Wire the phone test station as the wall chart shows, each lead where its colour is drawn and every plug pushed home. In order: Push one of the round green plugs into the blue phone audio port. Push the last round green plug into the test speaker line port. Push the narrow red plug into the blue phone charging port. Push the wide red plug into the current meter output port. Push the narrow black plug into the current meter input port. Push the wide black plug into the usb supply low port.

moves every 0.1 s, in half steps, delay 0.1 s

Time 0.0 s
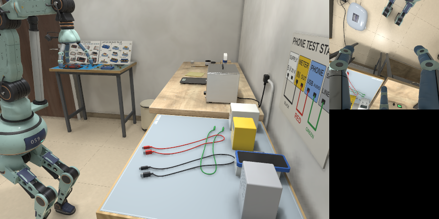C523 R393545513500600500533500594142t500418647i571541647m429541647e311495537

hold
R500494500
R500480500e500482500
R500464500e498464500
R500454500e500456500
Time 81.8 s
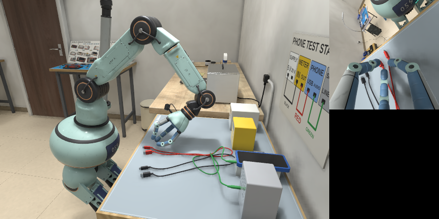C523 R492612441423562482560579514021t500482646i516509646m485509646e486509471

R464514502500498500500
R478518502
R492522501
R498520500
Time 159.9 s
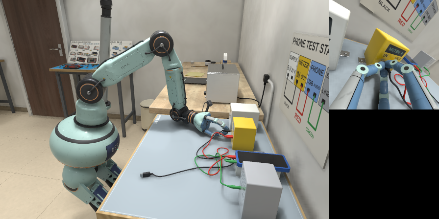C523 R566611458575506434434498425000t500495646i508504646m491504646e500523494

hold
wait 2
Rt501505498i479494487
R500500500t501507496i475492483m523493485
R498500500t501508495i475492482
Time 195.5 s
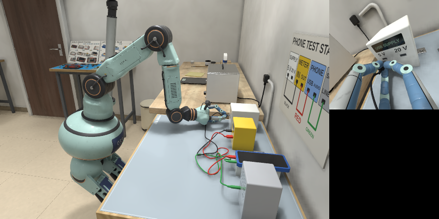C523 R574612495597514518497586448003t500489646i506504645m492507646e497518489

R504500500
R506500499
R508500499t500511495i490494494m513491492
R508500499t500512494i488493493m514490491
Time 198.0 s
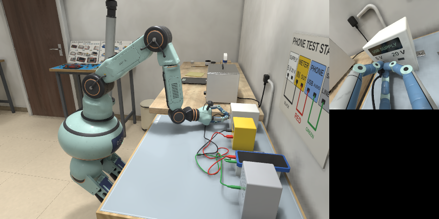C523 R576611494597514518497586449000t500491645i503504643m493509646e498518488

R513502509t500514493i487491491m517485487
R511502509t500513493
R511502509i488491492m516486488
R511502509
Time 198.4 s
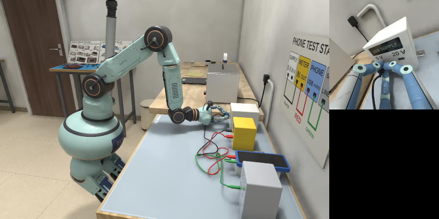C523 R576611494597514518497586449000t500491645i503504643m493509646e498518488

hold
hold
R507502505t500511495i490492494m514487491
R502500504t500510495i491493494m512488491
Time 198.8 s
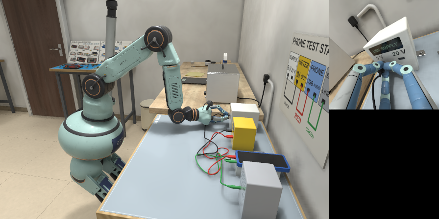C523 R576611494597514518497586449001t500491645i503504643m493509646e498518488

R500500502t500509496i492494495m511489492
R498500500i493494496
Rt500509496i494495496m511490493
R498500502t500507496i496496497m509491494
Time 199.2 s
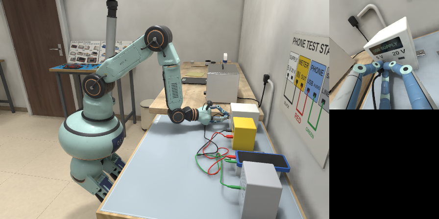C523 R576611494597514518497586448001t500490646i503503643m493508646e497518488

Rt500506497i497497498m507492495
hold
hold
hold
hold
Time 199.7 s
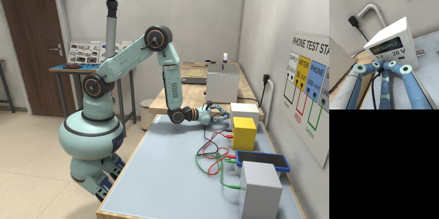C523 R575611494597514518497586448002t500490646i504503644m492508647e497518488

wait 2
Rt500508496i496497497m508492494
hold
Rt500506497i497497498m507492495
Rt500502498i502500500m502495497
Rt500497500i507503502m497498499
Rt500496500i509504503m495499500
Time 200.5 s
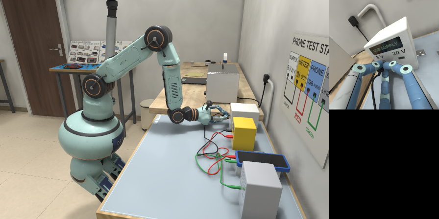C523 R575611494597514518497586448003t500489646i505503644m492508647e497518488

Rt500496501i508504503m495499500
Ri504502502
R500500502t500499500
R498502504
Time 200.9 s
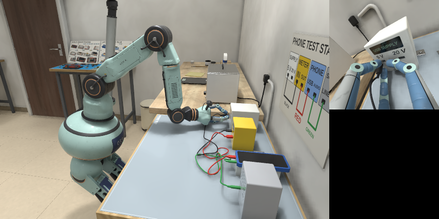C523 R575611494597514518497586448014t500485647i513507647m487507646e497518488

R497502506t500501500m501500500
R497500506
R498500504
hold
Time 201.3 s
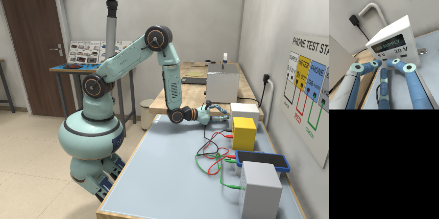C523 R575612496597514518497586448014t500485647i513507647m487507646e497518489

hold
hold
hold
hold
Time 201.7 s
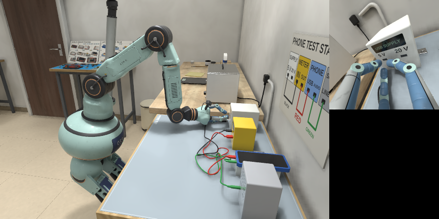C523 R575612496597514518497586448014t500485647i513507647m487507646e498518489

hold
hold
R486484499
R472468499500498500500t500494500i505503500m495503500
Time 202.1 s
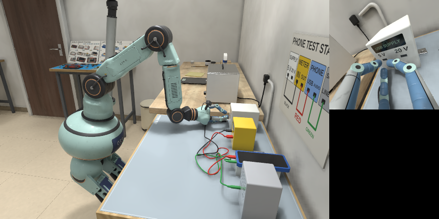C523 R574611496597514518497586448014t500485647i513507647m487507646e498518489

R468464499505488508500t500490500i508505500m492505500
R474468503508478515500
R482478502504470524500
R490490503499462532500
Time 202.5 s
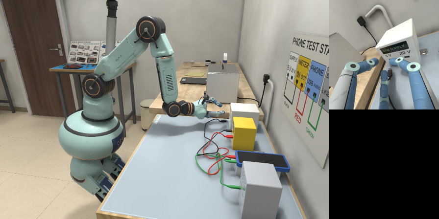C523 R568604496593521529496587451030t500476647i520512647m481511646e490509487

R496496502487460535500
R498496500477462534500m499500500
R496494502469466531500
R496494504461470530500
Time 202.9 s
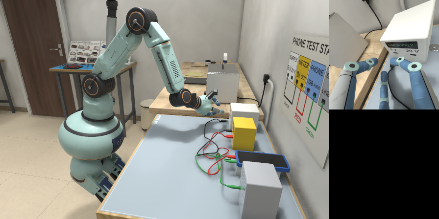C523 R566604497574546549490579440033t500476647i521512647m479512646e481501485

R497496506456476526500
R497496506452480521500
R497496506449480517500
R495496509447482511500
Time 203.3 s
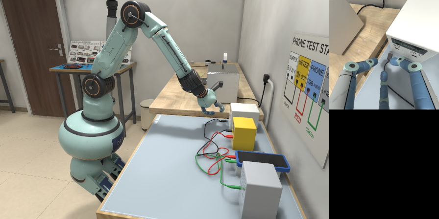C523 R565604498555573540491553415033t500475647i521512647m479512646e475495491

R493496509444484503500
R493496511445484497500
R493498511449484489500
R491500511450482483500
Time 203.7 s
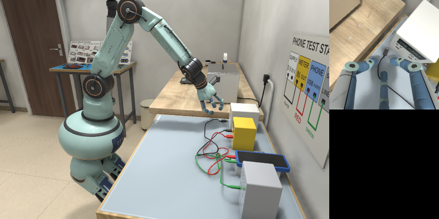C523 R564603499551585514503515401033t500475647i521512647m479512646e470491499

R489500509450478481500
R489502507454478480500
R493508507460480478500
R498516504468482479500
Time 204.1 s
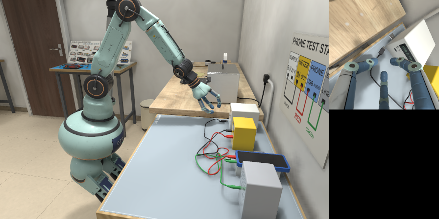C523 R562603500563577494518478404033t500475647i521512647m479512646e467488503

R508522501481488488500
R514526499491494495500
R510520497
hold
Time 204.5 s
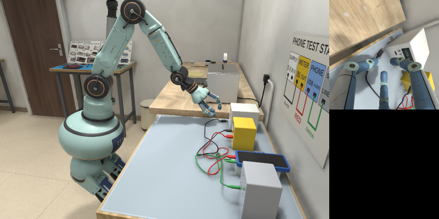C523 R564608500570571490523465409033t500475647i521512647m479512646e471491504

hold
hold
R500500500512512499500t500501500m501500500
R502500500526524495500
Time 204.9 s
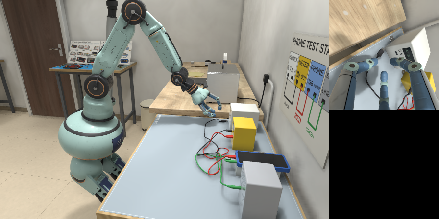C523 R564608500570571490522466409033t500476647i521512647m479512646e472492504

R502502500533530493500
R502502500537534492500
R502502502543540490500
R502504502549544489500
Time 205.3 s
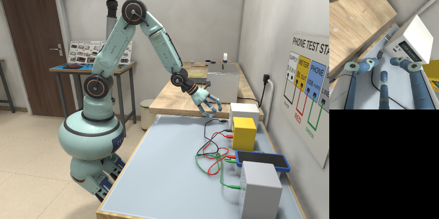C523 R565608500572569491497490401032t500476647i521512647m480512646e473492504

R504504504553548489500
R506504503555550489500
R506506503557552488500
R506506503557552488500
